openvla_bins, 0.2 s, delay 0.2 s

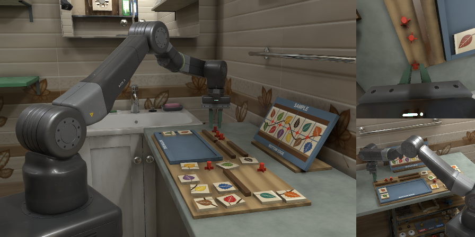R 151 27 1364, 0 98 22, -100 0 1, 22. Base. Camera 1215, -1 -98 -22

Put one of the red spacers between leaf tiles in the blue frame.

128 128 128 128 128 128 20 128 128 128
